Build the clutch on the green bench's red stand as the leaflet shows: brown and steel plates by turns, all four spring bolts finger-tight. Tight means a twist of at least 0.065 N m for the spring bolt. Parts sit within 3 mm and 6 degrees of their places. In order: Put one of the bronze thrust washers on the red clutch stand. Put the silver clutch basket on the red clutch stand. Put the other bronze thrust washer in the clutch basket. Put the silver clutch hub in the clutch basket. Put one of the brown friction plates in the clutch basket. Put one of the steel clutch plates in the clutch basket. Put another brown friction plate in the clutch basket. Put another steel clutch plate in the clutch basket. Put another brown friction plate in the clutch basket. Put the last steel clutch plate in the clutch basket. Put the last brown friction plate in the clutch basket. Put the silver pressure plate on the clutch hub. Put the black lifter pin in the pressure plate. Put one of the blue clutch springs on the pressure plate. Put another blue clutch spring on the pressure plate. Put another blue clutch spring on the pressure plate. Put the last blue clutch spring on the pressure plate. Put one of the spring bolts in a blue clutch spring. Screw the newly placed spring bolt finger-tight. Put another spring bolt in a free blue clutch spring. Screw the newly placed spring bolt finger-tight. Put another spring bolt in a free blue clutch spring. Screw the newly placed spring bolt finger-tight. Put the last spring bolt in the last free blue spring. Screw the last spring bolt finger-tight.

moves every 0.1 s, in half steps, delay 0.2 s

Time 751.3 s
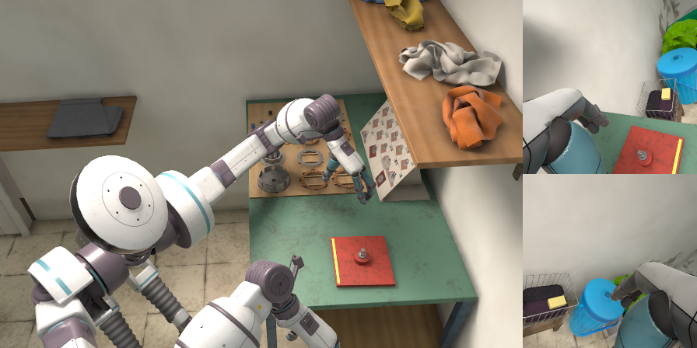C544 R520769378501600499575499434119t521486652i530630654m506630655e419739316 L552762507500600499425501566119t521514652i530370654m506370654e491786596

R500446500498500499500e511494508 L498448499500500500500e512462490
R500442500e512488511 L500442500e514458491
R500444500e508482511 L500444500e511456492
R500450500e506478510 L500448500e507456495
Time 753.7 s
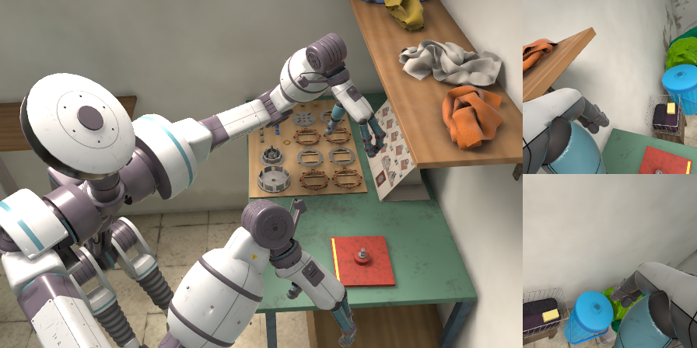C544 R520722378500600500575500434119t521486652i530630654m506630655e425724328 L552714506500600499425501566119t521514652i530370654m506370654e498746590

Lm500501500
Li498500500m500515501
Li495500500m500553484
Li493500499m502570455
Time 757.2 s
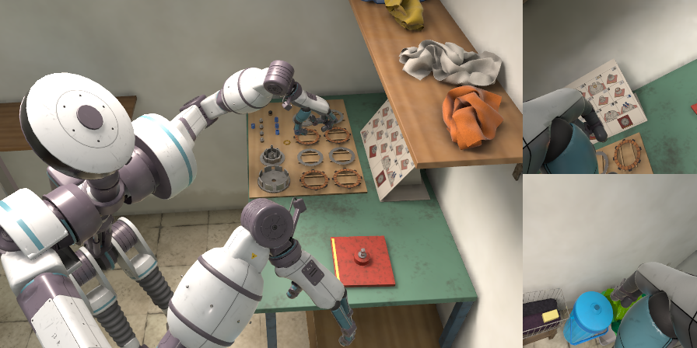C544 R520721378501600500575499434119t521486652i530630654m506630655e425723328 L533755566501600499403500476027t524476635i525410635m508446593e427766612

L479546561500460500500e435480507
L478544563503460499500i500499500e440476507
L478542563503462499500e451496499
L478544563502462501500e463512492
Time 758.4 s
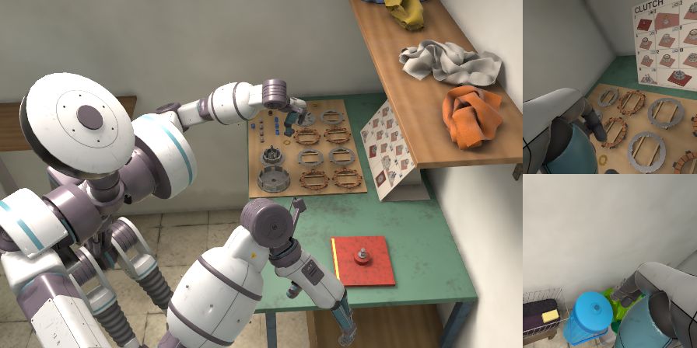C544 R520721378501600500575499434119t521486652i530630654m506630655e425723328 L519783606500600499452500413026t524474633i525409635m508446593e401770608

L473556581502462501500e486516488
L471560584500462500500e487520486
L471560584502464501500
L474560579502468501500
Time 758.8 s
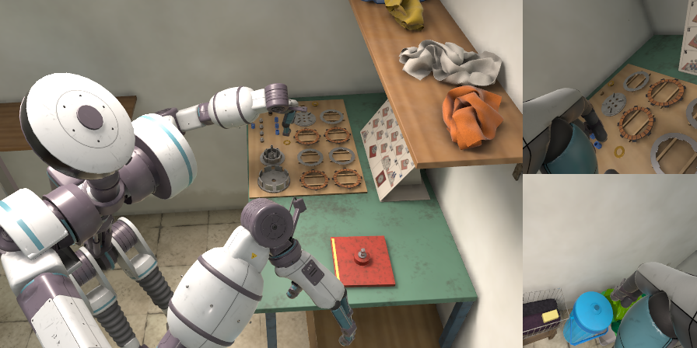C544 R520721378501600500575499434119t521486652i530630654m506630655e425723328 L514794621500600500477500403026t524474633i525409635m508446593e398774605

L478556572502474501500
L482554560
L485550546503494499500
L490544528e486506493
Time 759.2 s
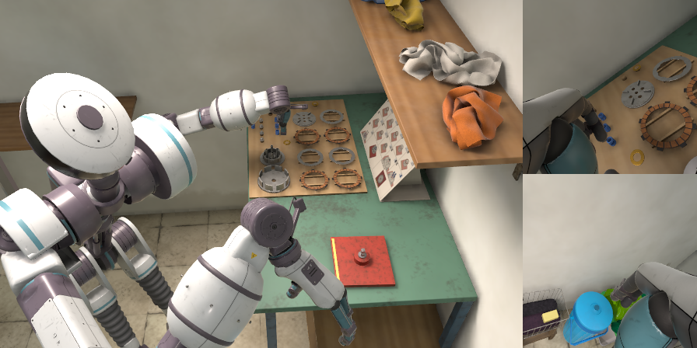C544 R520721378501600500575499434119t521486652i530630654m506630655e425723328 L509806638500600499500499400026t524474633i525409635m508446593e396778603

L496540516
L499530506
L501520503
L500510500
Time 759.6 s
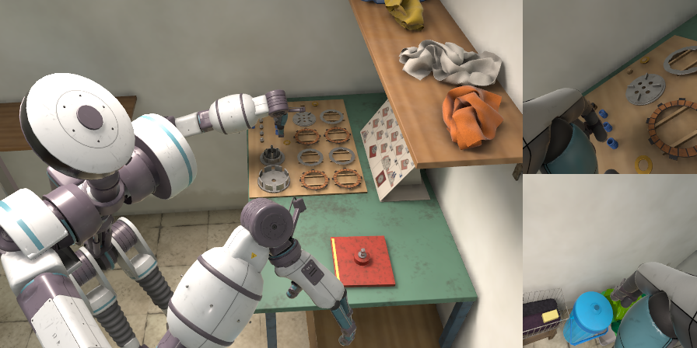C544 R520721378501600500575499434119t521486652i530630654m506630655e425724328 L507817645500600500503500400026t524474633i525409635m508446593e394780601

hold
hold
hold
hold
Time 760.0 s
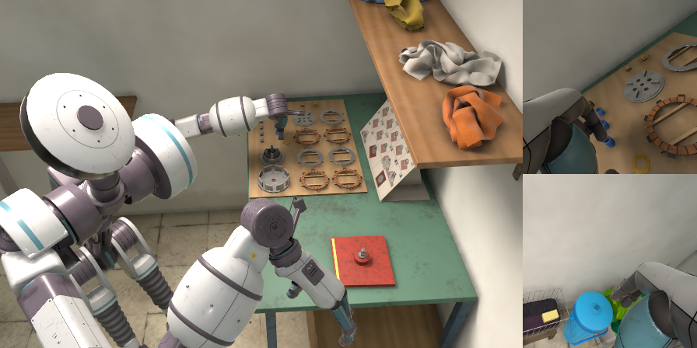C544 R520721378501600500575499434119t521486652i530630654m506630655e425724328 L507818645500600500503500400026t524474633i525409635m508446593e393781600

L512510499
L521520500
L525532500503500499500
L524538501
L520542501
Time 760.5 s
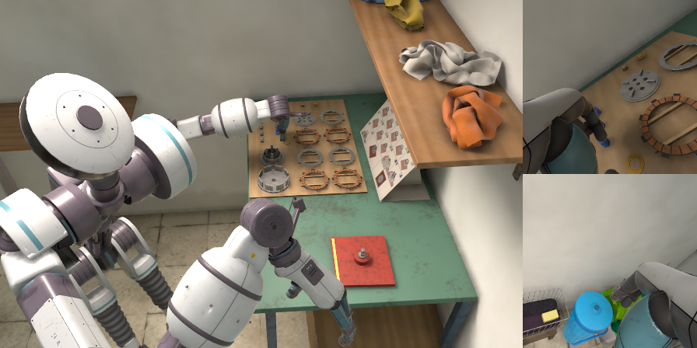C544 R520721378501600500575499434119t521486652i530630654m506630655e425723328 L509821645500600500503500400026t524474633i525409635m508446593e395781600

L513542500503500499500e507510495
L507538499
L503530499
L500520500
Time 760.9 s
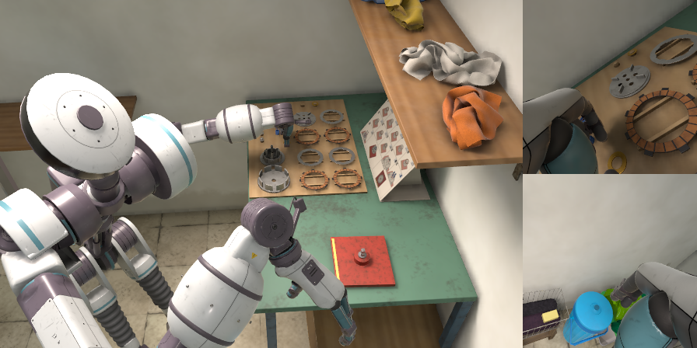C544 R520721378501600500575499434119t521486652i530630654m506630655e425723328 L513830646501600502503502400026t524474633i525409635m508446593e398784599

L500512500
hold
hold
hold
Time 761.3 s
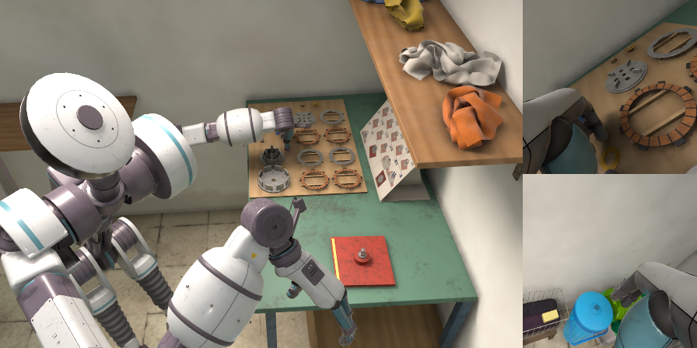C544 R520721378501600500575499434119t521486652i530630654m506630655e425723328 L513833645501600503503503400026t524474633i525409635m508446593e399786598

L499500502
L499502502
L497502501
L497502501
L499502502
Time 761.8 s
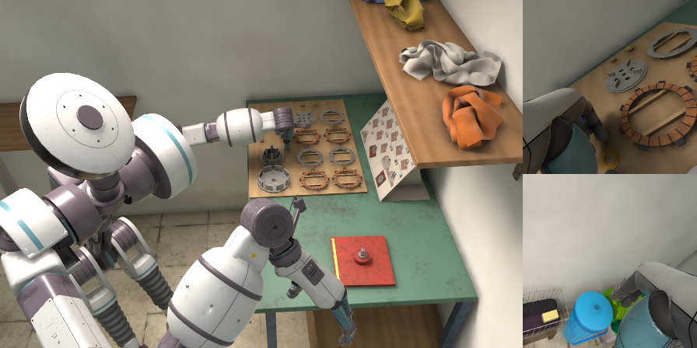C544 R520721378501600500575499434119t521486652i530630654m506630655e425723328 L513834646501600503503503400026t524474633i525409635m508446593e398786598

L500504500
Lt500497500i500503500
Lt501493500i501507500
Lt500490500i501510500
Lt500490500i501511500
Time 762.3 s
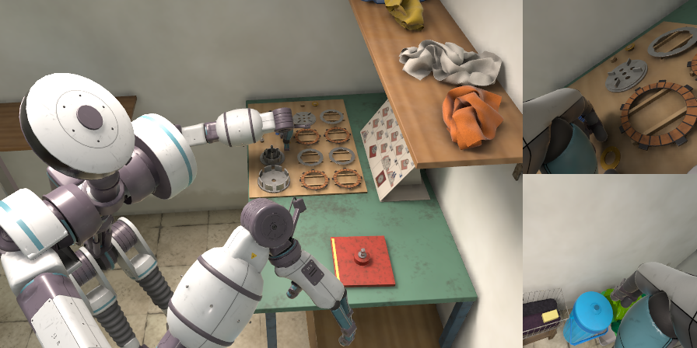C544 R520721378501600500575499434119t521486652i530630654m506630655e425723328 L513834646501600503503503400025t524473633i525410635m508446593e398786598

Lt500493500i501505500
Lt500495500i500504500
Lt500506499i500501499m500500499
Lt500505499i500503499m501500496
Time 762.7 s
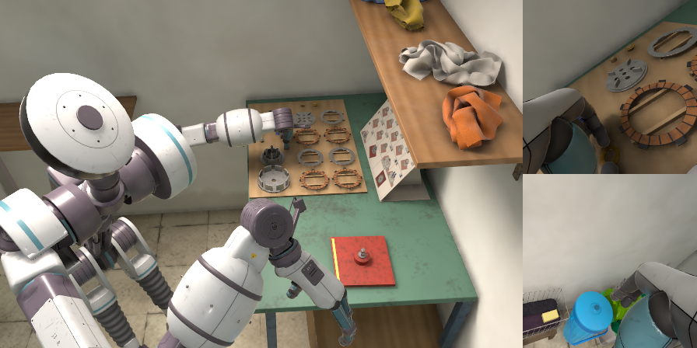C544 R520721378501600500575499434119t521486652i530630654m506630655e425723328 L513834646501600503503503400011t524464633i526420635m508446593e398786598

hold
Lt501499500i501504500m500500496
Lm500500496
Lm500500496
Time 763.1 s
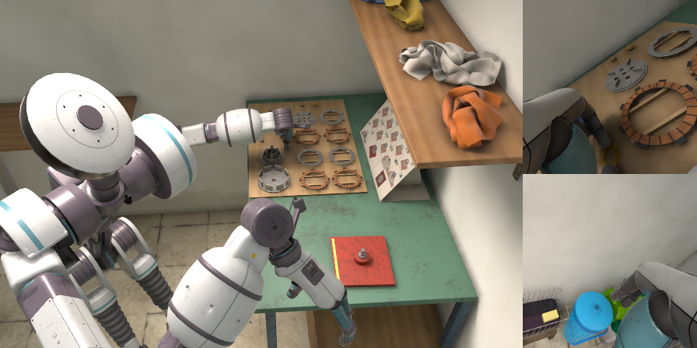C544 R520721378501600500575499434119t521486652i530630654m506630655e425723328 L513834646501600503503503400013t524468632i526422634m509446590e398786598

Lt500497499i500504499m500500496
Lm500500496
Lm500500496
L500498500
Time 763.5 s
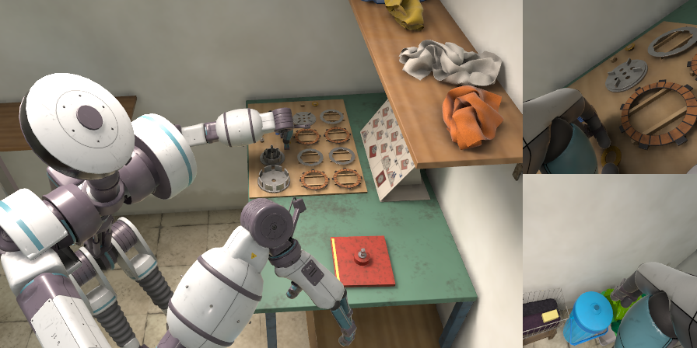C544 R520721378501600500575499434119t521486652i530630654m506630655e425723328 L513834646501600503503503400012t525467633i527422635m509446585e398786598

L501496503
L501490503
L500484500t500500499i501504498m500499500
L501478498t499500500m500500502
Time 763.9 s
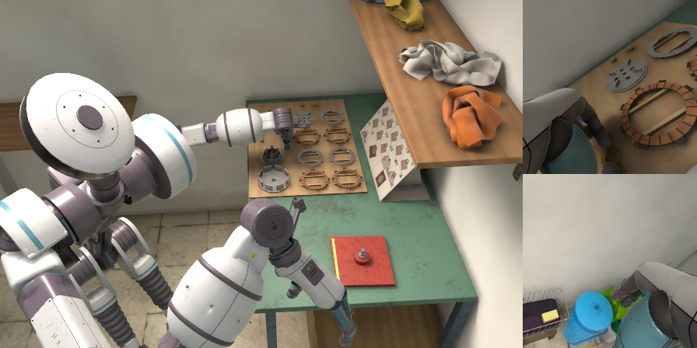C544 R520721378501600500575499434119t521486652i530630654m506630655e425723328 L513834646501600503503503400011t525466633i526422636m509446581e398786598

L500476500m500500503
L500472500i500503499
L500468500m500500502
L500472500
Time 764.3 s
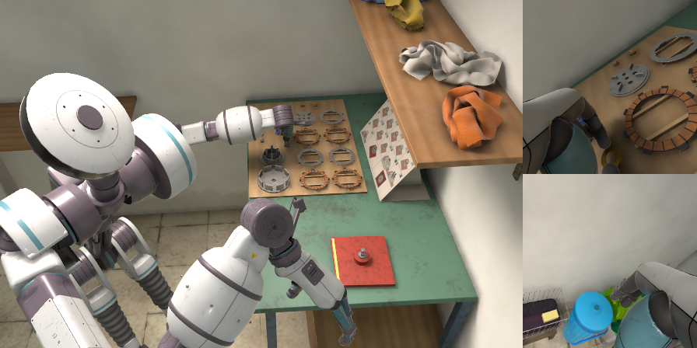C544 R520721378501600500575499434119t521486652i530630654m506630655e425723328 L513830646501600503503503400012t524467634i527423635m509446583e398785599

hold
L500498500
hold
hold
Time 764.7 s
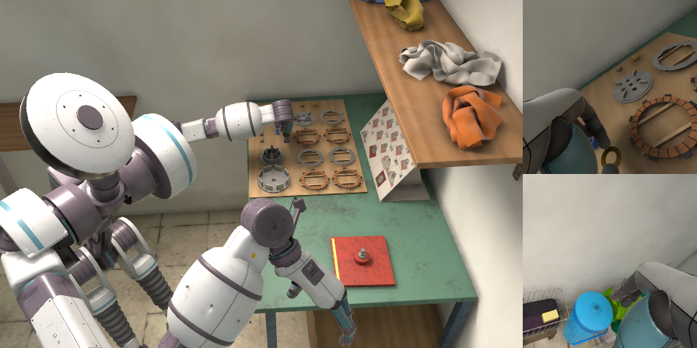C544 R520721378501600500575499434119t521486652i530630654m506630655e425723328 L513825646501600503503503400012t524467634i526423635m509446585e398784600

L500488500
L501474498501502498500
L503458490501506498500e494482511
L507448479500510500500e497478514
L520450454499516502500e504482514
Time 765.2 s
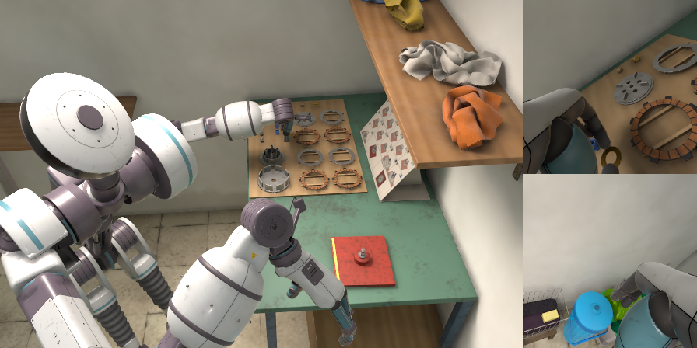C544 R520721378501600500575499434119t521486652i530630654m506630655e425723328 L513822646501600503503503400012t524467634i526423635m509446585e399783600

L531462428497524501500e507488508
L538478410498530499500e506492505
L541490400500534500500
L542498398500536500500t500498498
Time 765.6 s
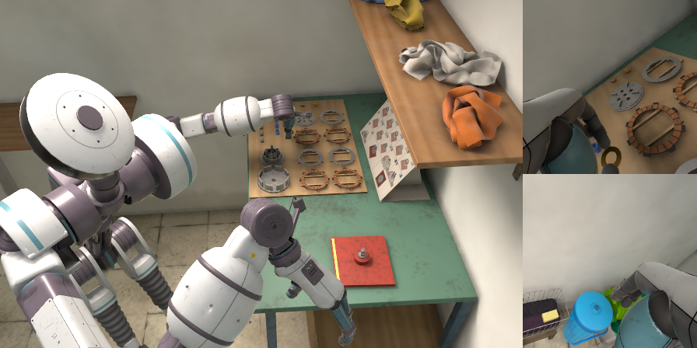C544 R520721378501600500575499434119t521486652i530630654m506630655e425723328 L516813637502600503492503400012t524467634i526423635m509446585e399779602

L543498401498538499500
L540500406497540501500t500497498i501504498m500500499e512494507
L539500408497540501500t500497499i501505498m500500498e515488510
L538498411497540501500m500499497e516490508
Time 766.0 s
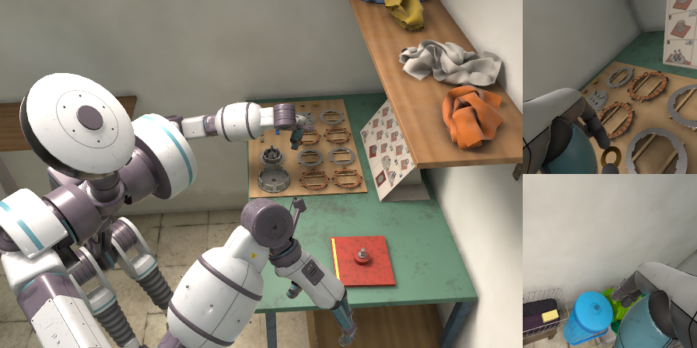C544 R520721378501600500575499434119t521486652i530630654m506630655e425723328 L525811617502600503467503406012t524466633i526423636m509446585e401779603

L537498413496540498500e517492507
L536498415496540498500m500500498e519492508
L535498417498540499500e520492508
L537496418498538499500e527490509
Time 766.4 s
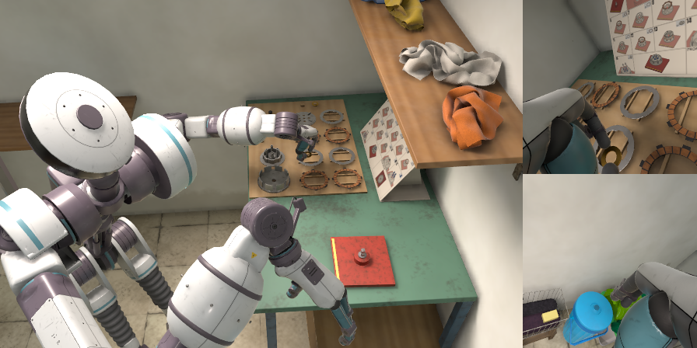C544 R520721378501600500575499434119t521486652i530630654m506630655e425723328 L532811598502600502442503418012t524466634i526422636m509445582e404777605

L534500418498538499500e528486510
L534500418498540499500
L534500418497540501500
L536498419496540500500
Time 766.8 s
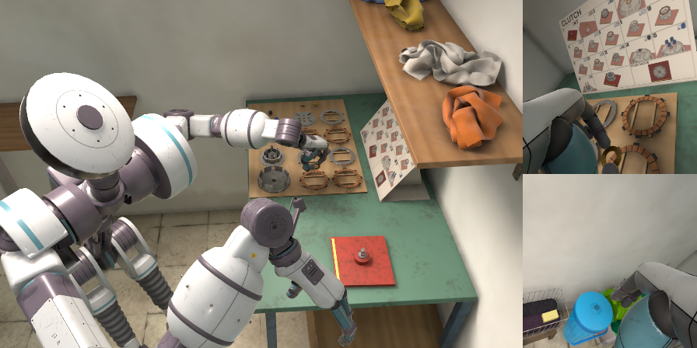C544 R520721378501600500575499434119t521486652i530630654m506630655e425723328 L539811581503600501422503437012t524466634i526422636m509445581e410774607

L536498419496540498500
L537498418498540499500e547484509
L536498415498540499500e553480510
L537498413498538499500e559480508
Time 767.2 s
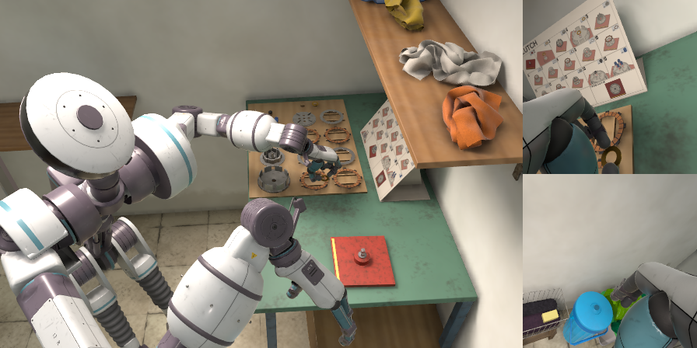C544 R520721378501600500575499434119t521486652i530630654m506630655e425723328 L546810564503600499408502461012t524466634i526422636m509445581e418772609

L537498413497538501500e565482505
L540496410497540501500e571480503
L541498409498540499500e574478501
L542498402496538498500e583474496
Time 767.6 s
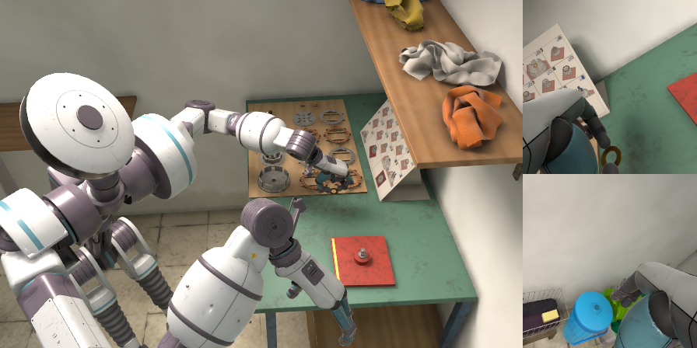C544 R520721378501600500575499434119t521486652i530630654m506630655e425723328 L553810546502600499401502487012t524466634i526422636m509445581e431768611

L542498398496538498500
L545498397497538501500
L545496397497536501500
L544496403498530499500e596462480
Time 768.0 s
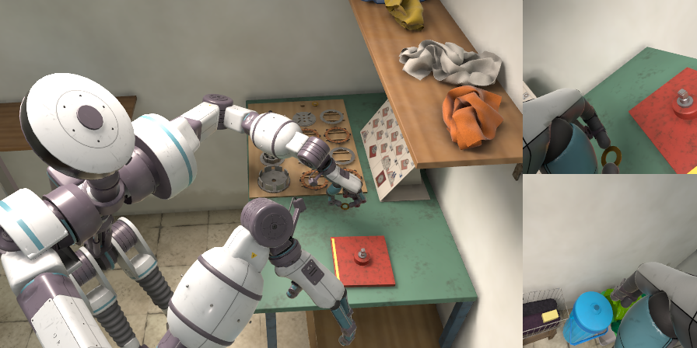C544 R520721378501600500575499434119t521486652i530630654m506630655e425724328 L561809527502600498401502515012t524466634i526422636m509445581e448762610

L538498411498524499500e590456479
L533500425498514499500
L528502433
L524506449
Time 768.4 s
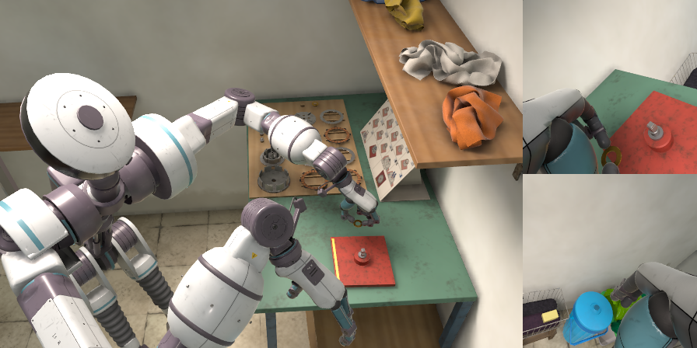C544 R520721378501600500575499434119t521486652i530630654m506630655e425723328 L569809507501600497407502536012t524466634i526422636m509445581e468754606

L519510460
L509514478498500499500
L505514491t499498498i501504499
Lt499499498m500500502
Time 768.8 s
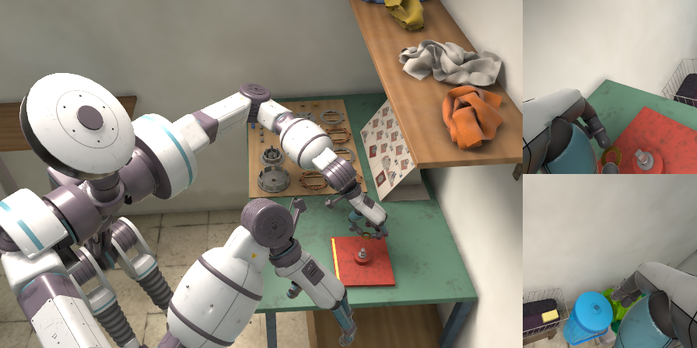C544 R520721378501600500575499434119t521486652i530630654m506630655e425723328 L574810496501600497408502538012t524466634i526422636m509445581e481748602

L500502500m500500503
Lm500500503
Li500504498m500500502
hold
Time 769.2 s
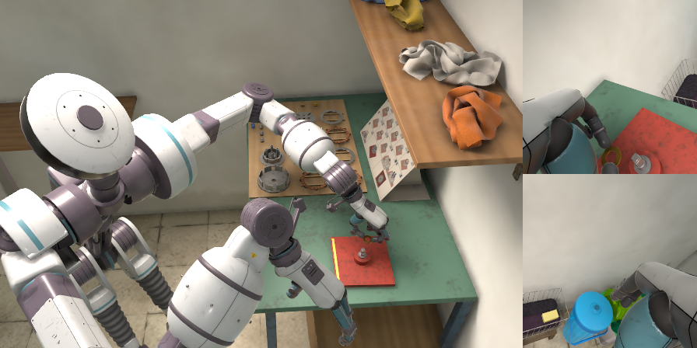C544 R520721378501600500575499434119t521486652i530630654m506630655e425723328 L574812495501600497408503538012t524466633i527422636m509445583e482747601

hold
hold
L497502496
L495506493499500497500
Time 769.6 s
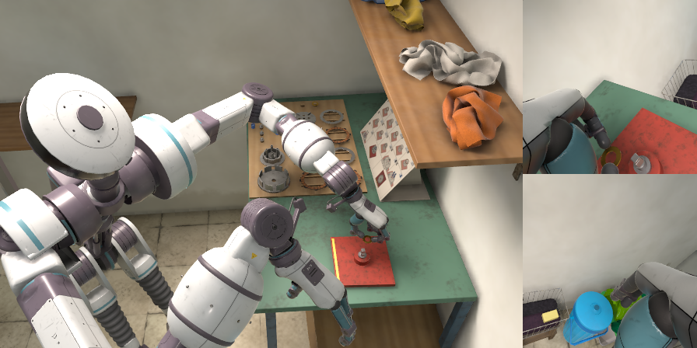C544 R520721378501600500575499434119t521486652i530630654m506630655e425724328 L574812495501600496408503538012t524466633i526422636m509445584e482747601

L494506490
L494506490
L494504490498500499500
L493506492
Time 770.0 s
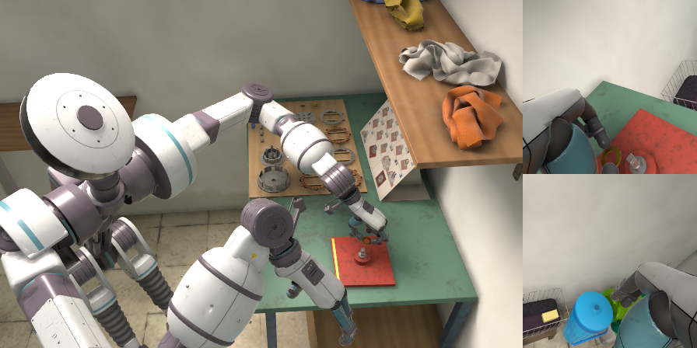C544 R520721378501600500575499434119t521486652i530630654m506630655e425724328 L573813493503600496408504538012t524466633i526422636m509445584e482748601

L493506492499500497500
L496506491e503498499
L494506490499500497500e503496499
L494506490
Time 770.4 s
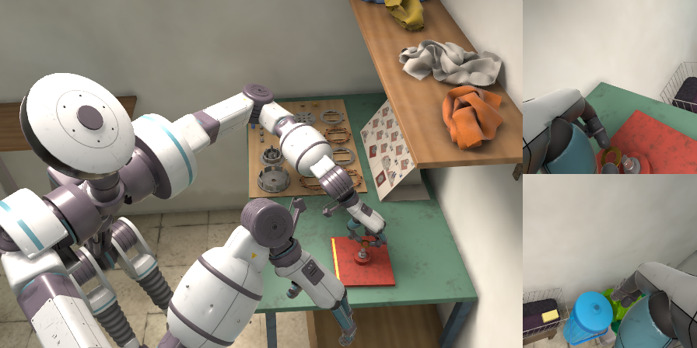C544 R520721378501600500575499434119t521486652i530630654m506630655e425723328 L572814491504600495408505538012t524466633i526422636m509445584e482748601

L493506492499500497500
L494504490
L497506494
L499508497
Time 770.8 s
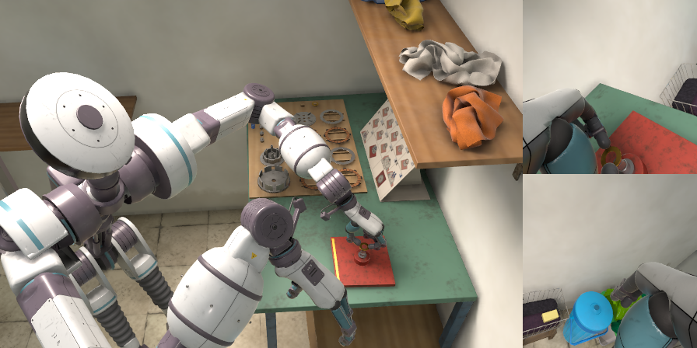C544 R520721378501600500575499434119t521486652i530630654m506630655e425723328 L571815489505600495408507538012t524466633i526422636m509445584e483748600

L500510500
L500508500
L500508500
L500508500
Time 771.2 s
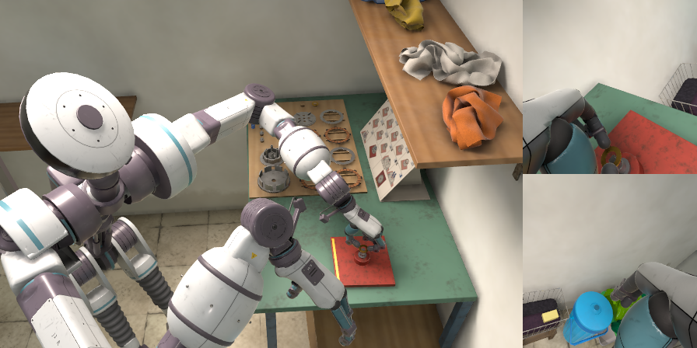C544 R520721378501600500575499434119t521486652i530630654m506630655e425723328 L571817489505600495408507538012t524466633i526422636m509445584e483748600

L500508500
L500510500
L500512500
L500512500
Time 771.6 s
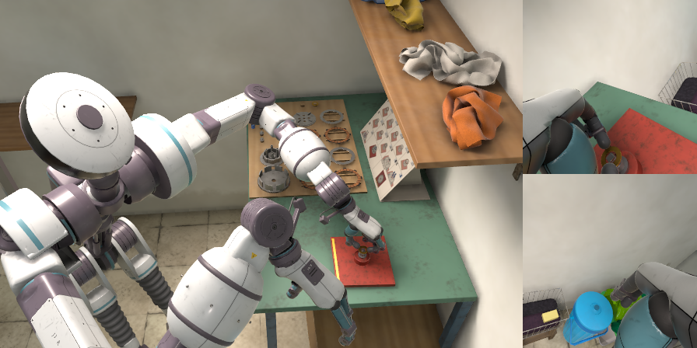C544 R520721378501600500575499434119t521486652i530630654m506630655e425723328 L571819489505600495408507538012t524466633i526423636m509445584e483748600

L500512500
L500512500
L500512500
L500512500
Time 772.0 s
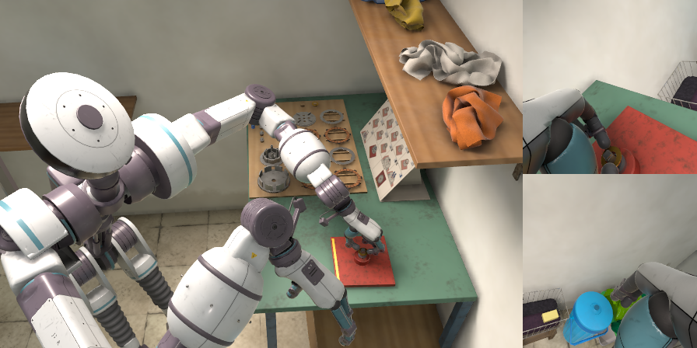C544 R520721378501600500575499434119t521486652i530630654m506630655e425723328 L571821489505600495408507538012t524466633i526423636m509445584e484749600

L500500500
hold
hold
hold
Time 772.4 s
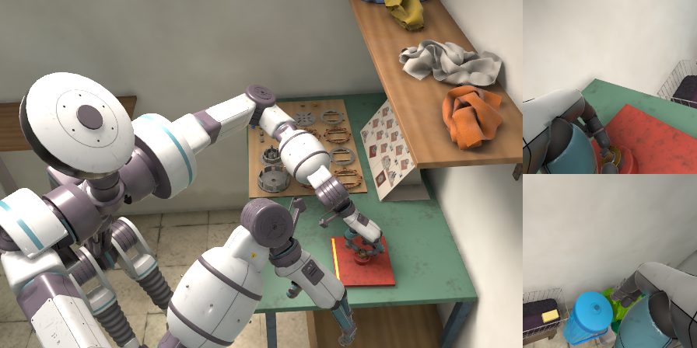C544 R520721378501600500575499434119t521486652i530630654m506630655e425723328 L571822489505600495408507538011t524466633i526423636m509445584e484749599

hold
hold
Lt500499500m500500501
Li500501499
Lt500501500i500499500m500500499
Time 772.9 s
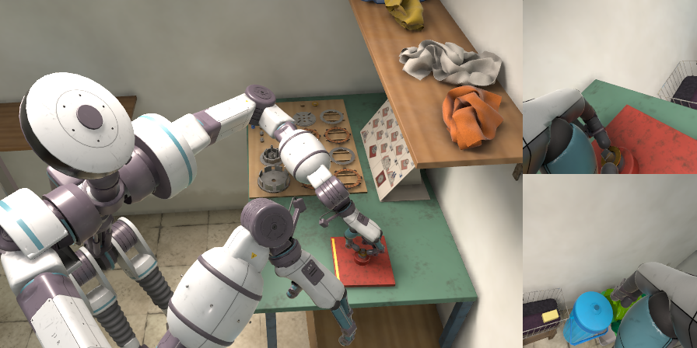C544 R520721378501600500575499434119t521486652i530630654m506630655e425723328 L571822489505600495408507538011t524466633i526423636m509445585e484749599

Lm500500499
Li500499500
Lt500503500i499496500m500500502
Lt500506501i499492500m500500505
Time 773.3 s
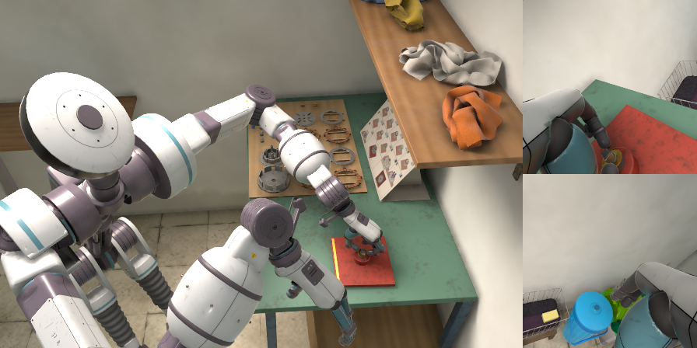C544 R520721378501600500575499434119t521486652i530630654m506630655e425723328 L571822489505600495408507538012t524467633i526422636m509445584e484749599

Lt500507501i499491500m500500506
Lt500504500m500500505
Lt501500500m500500504
Lt501498500
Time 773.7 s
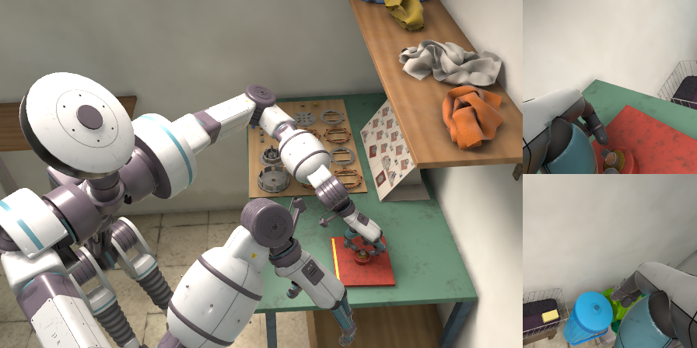C544 R520721378501600500575499434119t521486652i530630654m506630655e425723328 L571822489505600495408507538024t524474634i525413636m509445590e484749599

L500494500t500498500
L500488500
L500474500
L501462503
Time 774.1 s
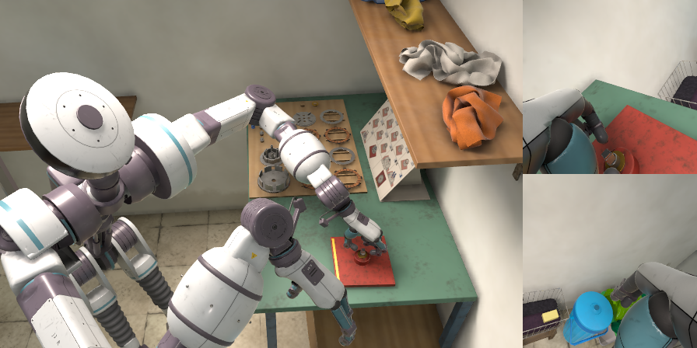C544 R520721378501600500575499434119t521486652i530630654m506630655e425723328 L571821489505600495408507538022t524472634i525412636m509446592e484749599

L507446517
L514438537
L514452534
hold
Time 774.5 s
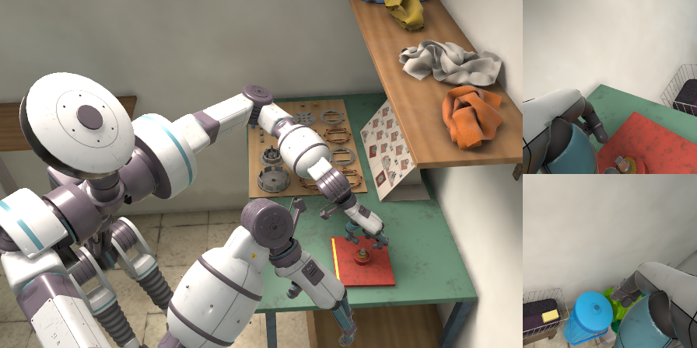C544 R520721378501600500575499434119t521486652i530630654m506630655e425723328 L572812491506600495408507538022t524472634i525412636m509446593e482749601

L501496503
hold
L501500498
Lt500501503i500497504m500500503
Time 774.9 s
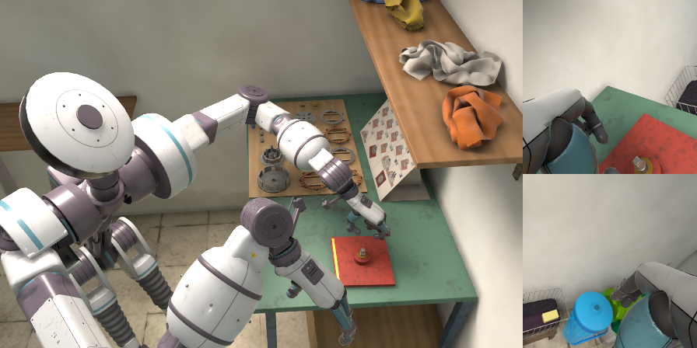C544 R520721378501600500575499434119t521486652i530630654m506630655e425723328 L573808495506600495408507538022t524472634i525412636m509445593e479750602

Lt501510513i501486515m499498521
Lt500523519i503471519m498475548
Lt501533516i506466513m499446554
Lt498532506i506475503m501435539
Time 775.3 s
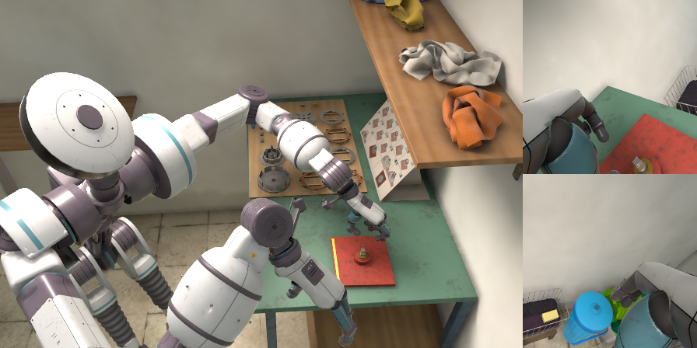C544 R520721378501600500575499434119t521486652i530630654m506630655e425723328 L573808494506600495408507538033t525477642i525403647m508446606e479750602

Lt497519499i506489499m502448515
Lt497509498i504496499m502473502
Lm501488499
hold
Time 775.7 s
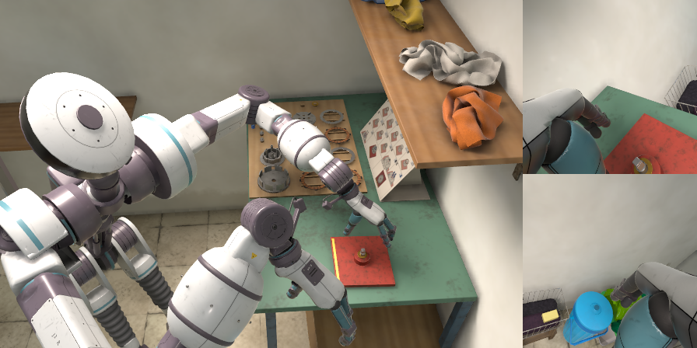C544 R520721378501600500575499434119t521486652i530630654m506630655e425723328 L573808494506600495408507538117t522512653i532372654m508377655e479750602

hold
Le494516499
Le489534494
Le483554489
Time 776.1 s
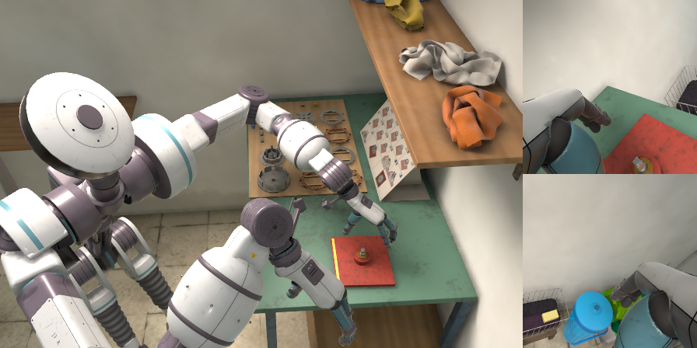C544 R520721378501600500575499434119t521486652i530630654m506630655e425723328 L573808494506600495408507538119t521514652i534370654m509370654e479750602

L500500500e481562485
Le481566481
Le482566479
Le482568475
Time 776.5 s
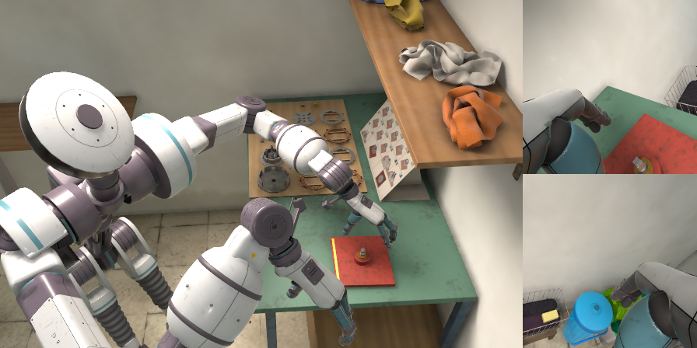C544 R520721378501600500575499434119t521486652i530630654m506630655e425723328 L573808494506600495408507538119t521514652i534370654m509370654e476760600

Le481568472
L498500499e481568467
L498502499e483570464
Le485558468
